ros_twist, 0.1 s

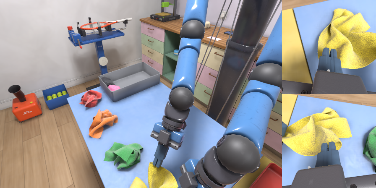R 668 205 114, 57 23 -79, 37 -93 0, 2. L 690 318 113, 42 -20 -88, -42 -91 0, 2. Base. Camera 850 402 607, -42 -66 -62, -83 56 -3

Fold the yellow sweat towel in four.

right_twist: {linear: {x: 0.001, y: 0.001, z: 0.026}, angular: {x: 0.00, y: 0.00, z: 0.00}}
right_gripper: {position: 0.000}
left_twist: {linear: {x: 0.002, y: 0.000, z: 0.024}, angular: {x: 0.00, y: 0.00, z: 0.00}}
left_gripper: {position: 0.000}
cmd_vel: {linear: {x: 0.000, y: 0.000}, angular: {z: 0.00}}
